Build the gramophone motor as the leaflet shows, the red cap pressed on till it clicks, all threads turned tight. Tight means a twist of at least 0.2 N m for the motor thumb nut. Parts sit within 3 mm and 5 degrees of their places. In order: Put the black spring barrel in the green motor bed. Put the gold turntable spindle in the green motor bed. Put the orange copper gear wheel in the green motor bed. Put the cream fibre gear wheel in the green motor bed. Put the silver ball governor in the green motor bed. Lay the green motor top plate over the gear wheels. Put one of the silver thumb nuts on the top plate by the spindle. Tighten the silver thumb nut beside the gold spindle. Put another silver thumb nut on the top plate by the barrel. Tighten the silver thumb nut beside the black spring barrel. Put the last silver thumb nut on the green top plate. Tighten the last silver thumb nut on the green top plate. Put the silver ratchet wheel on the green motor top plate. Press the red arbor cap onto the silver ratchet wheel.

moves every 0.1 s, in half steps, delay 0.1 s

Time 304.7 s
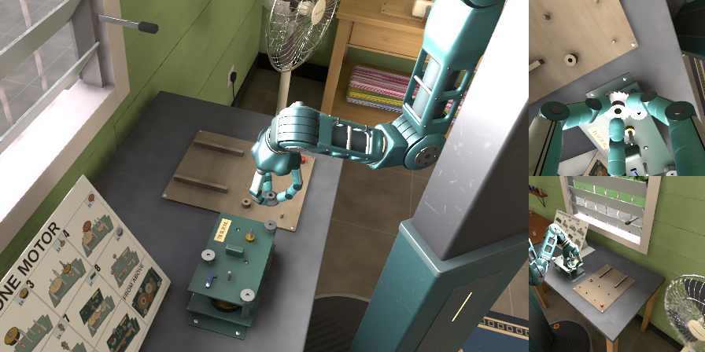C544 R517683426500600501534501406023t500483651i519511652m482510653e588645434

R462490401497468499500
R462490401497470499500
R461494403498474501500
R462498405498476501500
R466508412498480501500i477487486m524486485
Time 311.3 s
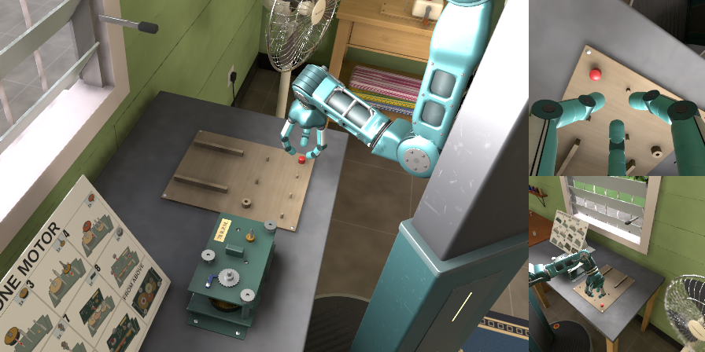C544 R541699485500600499474499404032t500476652i521512653m479512653e592645429

R510536526
R503522510
R501508504
hold
hold
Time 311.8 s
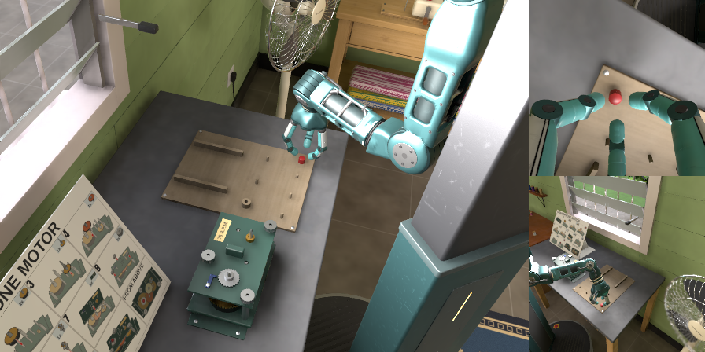C544 R543706491500600500468500405032t500476652i521512653m479512653e589645431

hold
hold
R503502503
hold
R503502503
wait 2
R501512504
R501522504
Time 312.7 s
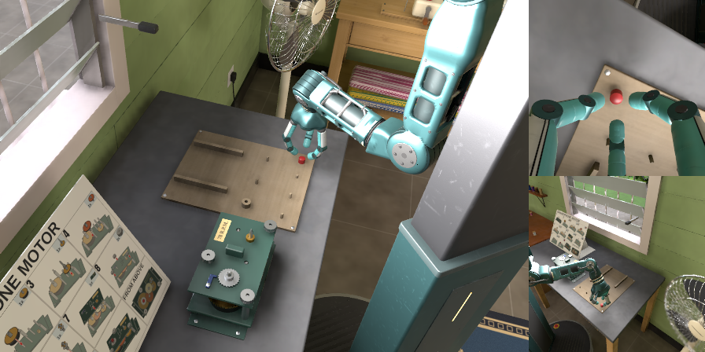C544 R543707492500600500468500405032t500476652i521512653m479512653e589645431

R501528504
R503528503t500502500i497498500m503498500
R503524501t500508500i492496500m508495500
R504520501t500512500i490494500m510494500
R504512501i495497499m505497499
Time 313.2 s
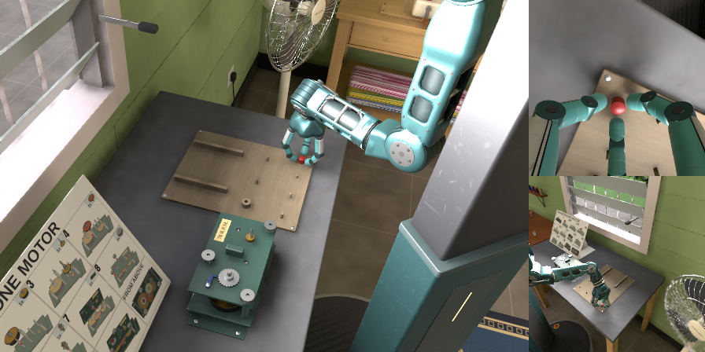C544 R543713492500600500468500405022t500480652i517510653m484509653e588645432

Rt500505500i495497499m504497499
Rt500504498i493496496m508496496
Rt500511493i483490490m518490490
Rt500518489i476486483m525486483
Rt500517490i477487485m522487485
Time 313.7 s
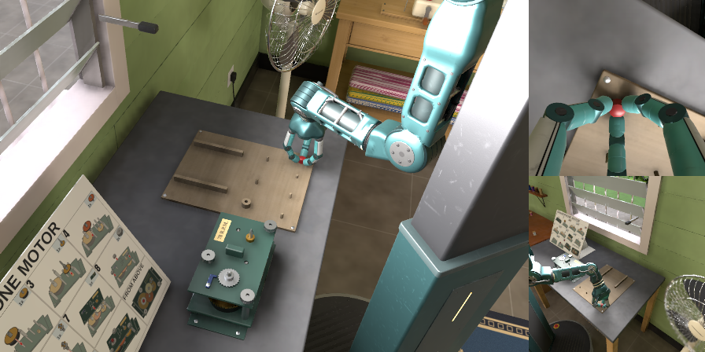C544 R543714492500600500469500405012t500486652i513508652m488507653e588645432

Rt500517490i476486484m523487483
Rt500518489i474485482m525486482
Rt500519489m526485481
Rt500520489i473484481
R503498503t500520488i472484480m527485480
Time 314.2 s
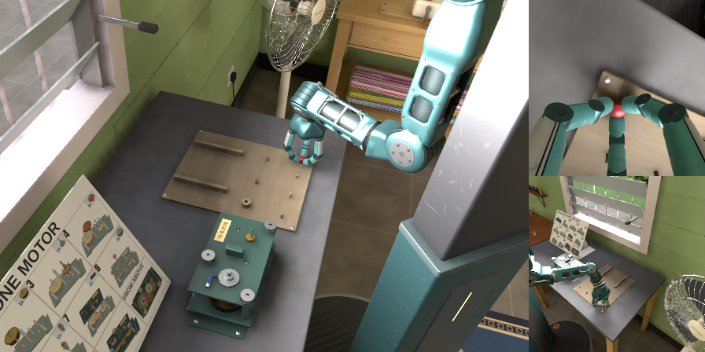C544 R543714492500600500469500405011t500486651i513508652m488507652e588645432

R503482501
R502460499
R498436488500498500500
R492422473500494500500
R482428449498486501500
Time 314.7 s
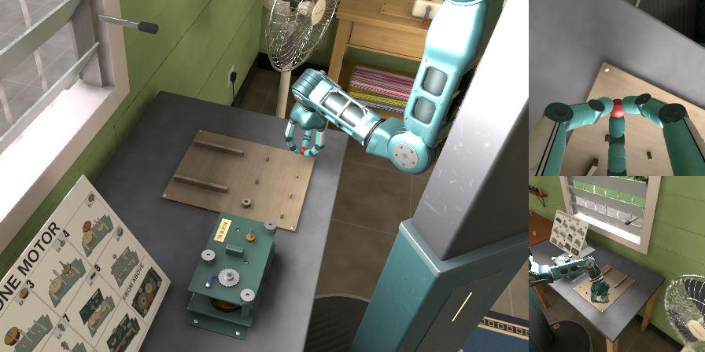C544 R542703490500600501469501405011t500486651i513507652m488507652e589645430

R473442427498478501500
R468462412498472501500
R466478406498468501500
R465486404497464499500
R465490404497462499500
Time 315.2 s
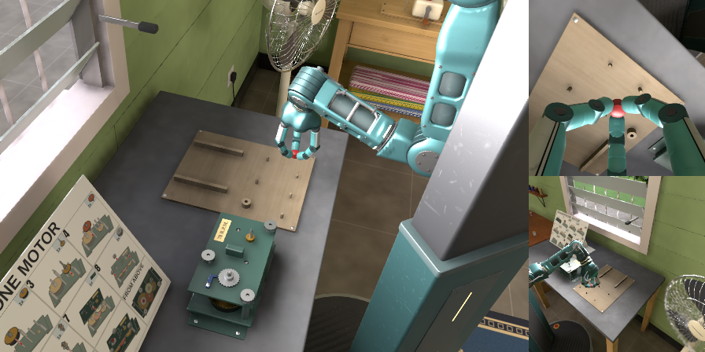C544 R533690469500600501493501400011t500486651i513507652m488507652e596644429

R465492408498462501500
R465492410498462501500
R465492408496462501500
R465492408496462501500
R463490405498462501500
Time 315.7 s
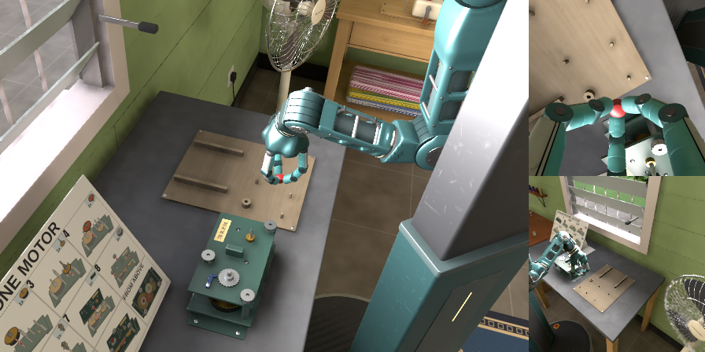C544 R523687444500600501527501404011t500486651i513507652m488507652e597644433

R462490401498464501500
R462490399498466501500
R461490397498470501500
R461490397498472501500
R462488399498476501500i472484479m528486480
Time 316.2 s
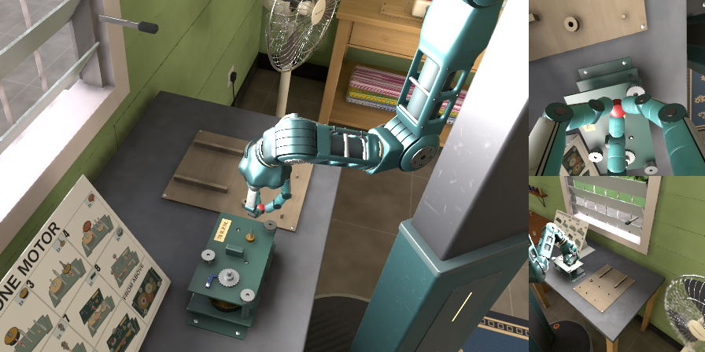C544 R512684417500600501555501417011t500486651i513507652m488507652e585645432

R462490399498480501500m528486480
R462494401498482501500m528486480
R467506408498486501500m528486480
R471518421498490501500m528486480
R482526449498494501500m528486480
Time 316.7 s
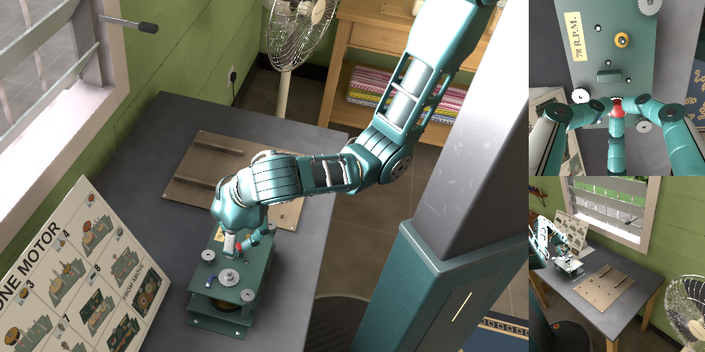C544 R502684391500600501568501427011t500486651i513507652m488507652e570642420

R494528475498496501500m528486480
R502520493m528486480
Rm528486480
R503502503m528486480
Rm528486480
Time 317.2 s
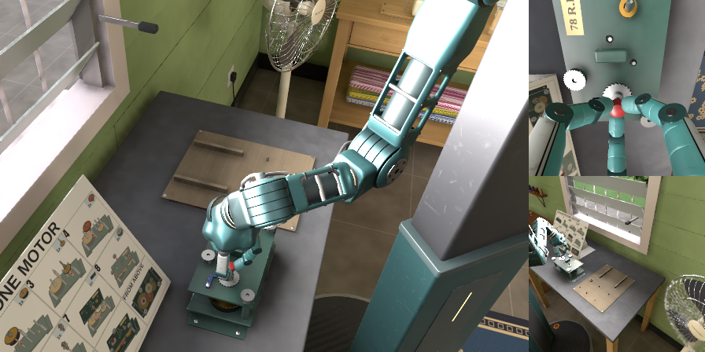C544 R500688386500600500570500429011t500486651i513507652m488507652e566641416

Rm528486480
R502502499m528486480
R504504499497500499500m528486480
R504508499m528486480
R503510501m528486480
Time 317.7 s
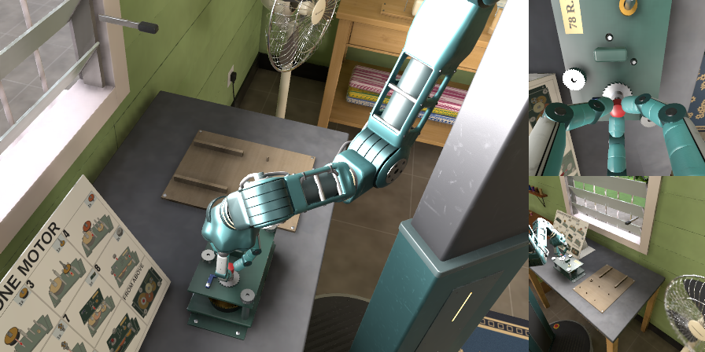C544 R500689385501600499570499429011t500486651i513507652m488507652e566641417

R503512501m528486480
R504512501m528486480
R504512501m528486480
R503512501m528486479
R503510501i471484479m528486479
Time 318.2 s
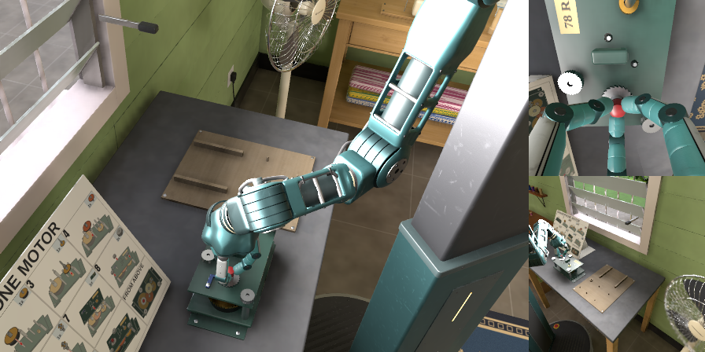C544 R500692385501600499570499429011t500487651i513507652m488507652e567641417

R503512501i472484479m528486479
R503514501m528486480
R503512501m528486480
Rm528487480
Rm528487480
R503510501m528487480
R503504501m528487480
R503500501m528487480
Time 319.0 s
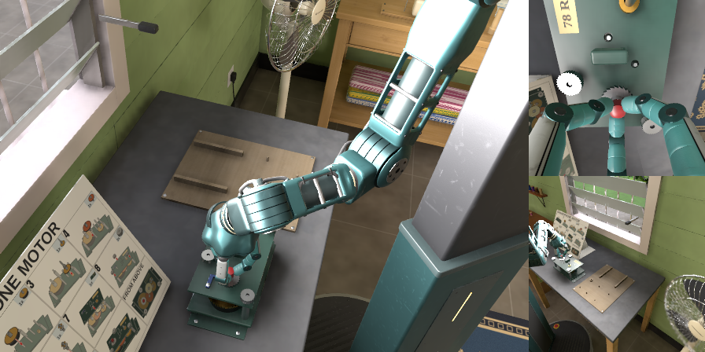C544 R500692385500600499570499429011t500487651i513507652m489507652e567641417

R503498501m528487480
R503496501m528487480
Rm528487480
Rm528487480
Rm529487480
Rm529487480
Rt500515492i478488486m522490486
R503498501t500505498i492495496m508496496
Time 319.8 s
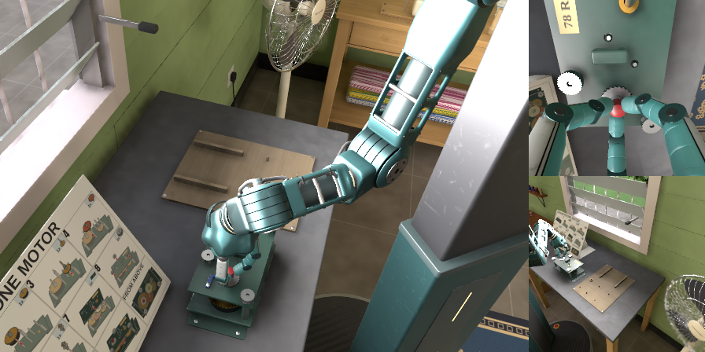C544 R500692385501600499570499429012t500486651i513508652m488507652e567641417

R503500501t500499500i501500500m499500500
Rt500499500
R503502501t500498499i501501499m499501499
Rt500498499i501501499m499501499
Rt500495500i504502500m495503500
Ri504502500m494503500
Rt500496501
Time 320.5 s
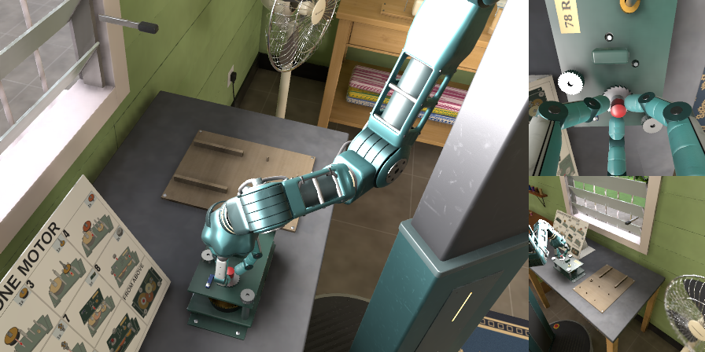C544 R499692385501600499570499429024t500480651i518510652m483510652e567641417

R504488501m498501500
R504470501t500498501m499501501
R512450505501494502500t500493500i506503500m494503500
R522436510501484502500t500488500i510506500m490506500
R534442514502476499500t500484500i514508500m486508500
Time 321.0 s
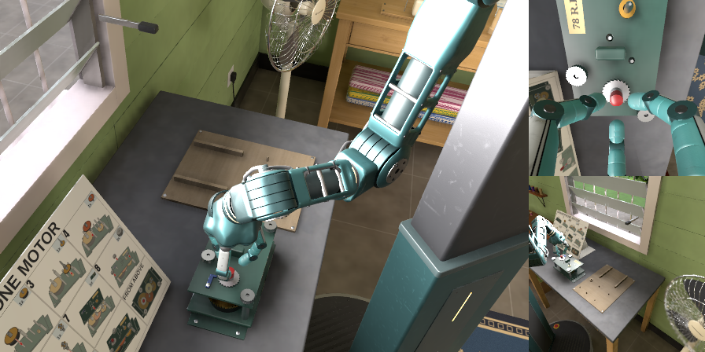C544 R501683386500600499572499431034t500475652i522513652m478513652e567641417

R541458518502470499500t500482500i516509500m484509500
R536474516502472499500t500482500i516509500m484509500
R527486512502480499500t500482500i517510500m484510500
R516494505500490500500t500482500i517510500m483510500
R507498502500496500500t500482500i517510500m483510500
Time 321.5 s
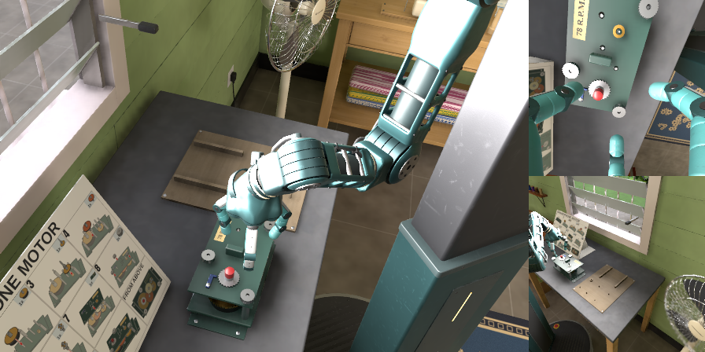C544 R509674389500600500586500449088t500447652i545526652m455526653e573643421

Rt500482500i516509500m484509500
Rt500483500i516509500m484509500
R504502501t500485501i515509500m485509500
Rt500492501
Rt500494500
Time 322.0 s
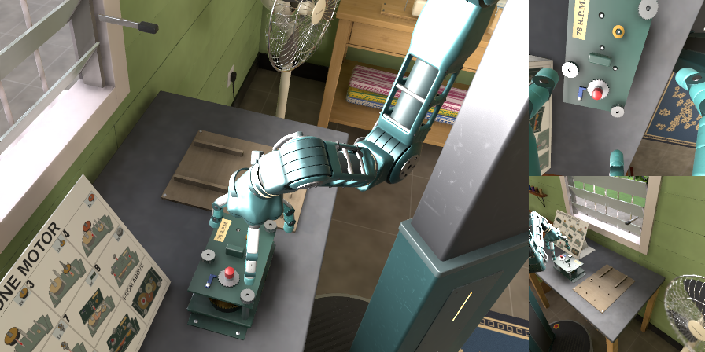C544 R509674389500600500586500449148t500419653i572542653m428542653e574643422

R504502499t500497499
hold
R504502499
hold
hold
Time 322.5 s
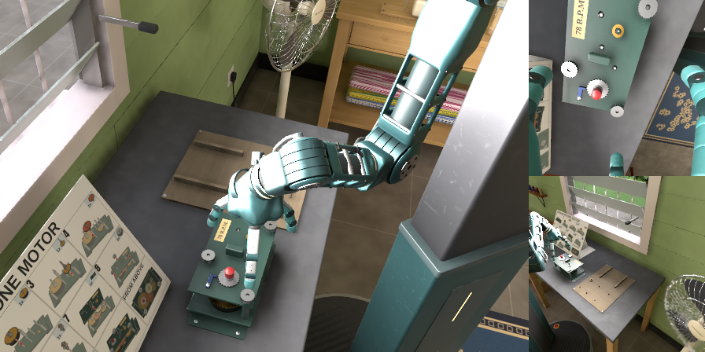C544 R509674389500600500586500449148t500416652i573542653m427542653e574643422

hold
hold
hold
hold
hold
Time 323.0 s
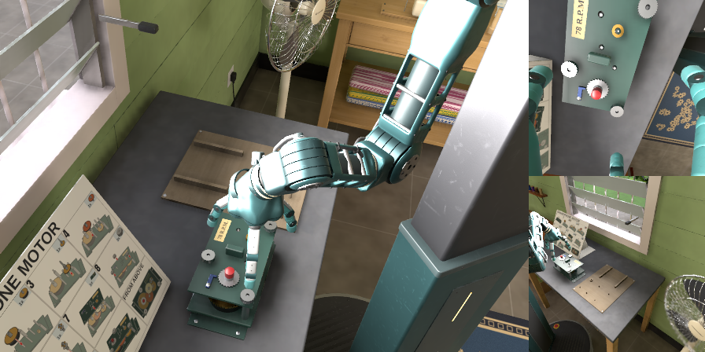C544 R509674389500600500586500449148t500416652i573542653m427542653e574643422

done
